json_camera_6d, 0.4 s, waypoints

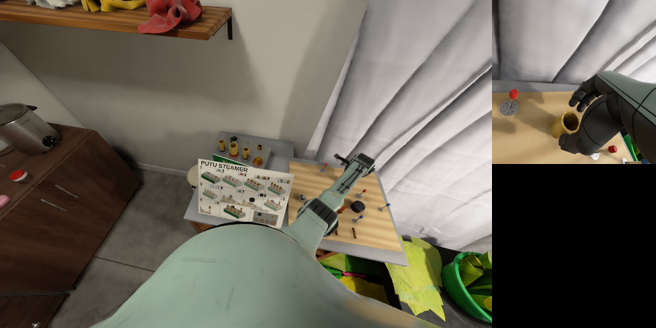R 554 62 926, -2 59 80, 78 -49 38, 56, tips 20 18 148, 31 94 150, 8 94 150, -13 49 80. Base. Camera 1628, 2 -60 -80
{"arm": {"position": [0.554, 0.062, 0.926], "rotation": [-0.620, -0.639, 0.455, 0.784, -0.488, 0.383], "gripper": 0.056, "thumb": [0.020, 0.018, 0.148], "index": [0.031, 0.094, 0.150], "middle": [0.008, 0.094, 0.150], "ring": [-0.013, 0.049, 0.080]}, "base": [0.000, 0.000, 0.000]}

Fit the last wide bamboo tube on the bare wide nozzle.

{"arm": {"position": [0.554, 0.074, 0.943], "rotation": [-0.620, -0.640, 0.455, 0.785, -0.489, 0.381], "gripper": 0.056, "thumb": [0.020, 0.018, 0.148], "index": [0.031, 0.094, 0.150], "middle": [0.008, 0.094, 0.150], "ring": [-0.013, 0.049, 0.080]}, "base": [0.000, 0.000, 0.000]}
